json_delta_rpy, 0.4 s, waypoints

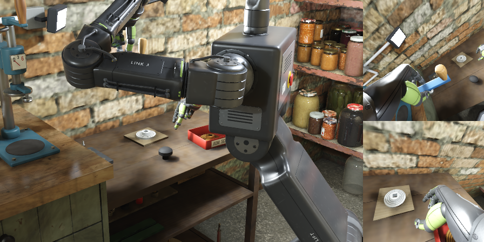R 403 -399 71, 38 20 -90, 48 -88 0, 33, tips 15 14 124, 15 79 125, 6 44 74, -10 40 66, -22 39 60. L 415 -16 431, 0 -2 -100, -89 45 -1, 6, tips 14 -33 123, 15 -62 125, 7 -45 63, -10 -43 56, -22 -42 51. Base. Camera -222 1167 750, 33 -87 -37, -93 -36 1

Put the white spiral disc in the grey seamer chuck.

{"right": {"position": {"x": 109.3, "y": 28.4, "z": -16.0}, "rotation": {"roll": 0.1, "pitch": -0.1, "yaw": 28.4}, "thumb": {"thumb_x": 0.1, "thumb_y": -0.3, "thumb_z": 0.0}, "index": {"index_x": 0.0, "index_y": 0.7, "index_z": 0.0}, "middle": {"middle_x": -0.2, "middle_y": 0.1, "middle_z": -0.7}, "ring": {"ring_x": 0.0, "ring_y": -0.2, "ring_z": -0.6}, "little": {"little_x": 0.1, "little_y": 0.0, "little_z": 0.1}}, "left": {"position": {"x": 0.1, "y": 0.1, "z": 0.4}, "rotation": {"roll": -0.1, "pitch": 0.0, "yaw": 0.0}, "grip": 0.00, "thumb": {"thumb_x": 5.1, "thumb_y": -36.7, "thumb_z": -18.7}, "index": {"index_x": 10.0, "index_y": 43.4, "index_z": -26.0}, "middle": {"middle_x": 0.0, "middle_y": -0.1, "middle_z": 0.0}, "ring": {"ring_x": -0.2, "ring_y": -0.3, "ring_z": -0.3}, "little": {"little_x": 0.6, "little_y": 0.8, "little_z": 0.2}}}
